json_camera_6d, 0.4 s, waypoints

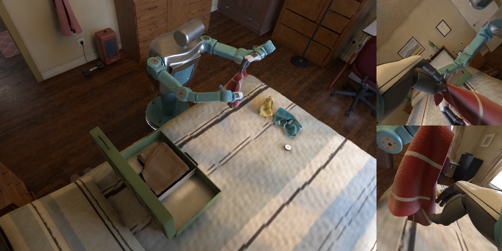R 317 -183 1631, -3 18 98, 96 -25 7, 32, tips 15 24 124, 21 71 125, 4 71 125. L 339 -353 1525, -47 74 48, 65 -7 75, 0, tips 16 -34 126, 22 -48 125, 3 -48 124. Base. Camera 1409, 7 -61 -79
{"right": {"position": [0.317, -0.183, 1.631], "rotation": [-0.263, -0.951, 0.162, 0.964, -0.255, 0.073], "gripper": 0.032, "thumb": [0.015, 0.024, 0.124], "index": [0.021, 0.071, 0.125], "middle": [0.004, 0.071, 0.125]}, "left": {"position": [0.339, -0.353, 1.525], "rotation": [-0.594, -0.666, 0.452, 0.653, -0.071, 0.754], "gripper": 0.000, "thumb": [0.016, -0.034, 0.126], "index": [0.022, -0.048, 0.125], "middle": [0.003, -0.048, 0.124]}, "base": [0.000, 0.000, 0.000]}

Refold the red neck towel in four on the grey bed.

{"right": {"position": [0.304, -0.206, 1.656], "rotation": [-0.311, -0.938, 0.153, 0.949, -0.297, 0.105], "gripper": 0.033, "thumb": [0.015, 0.023, 0.124], "index": [0.021, 0.071, 0.125], "middle": [0.004, 0.072, 0.125]}, "left": {"position": [0.339, -0.354, 1.525], "rotation": [-0.593, -0.666, 0.453, 0.654, -0.070, 0.753], "gripper": 0.000, "thumb": [0.017, -0.056, 0.118], "index": [0.020, -0.037, 0.120], "middle": [0.004, -0.044, 0.122]}, "base": [0.000, 0.000, 0.001]}
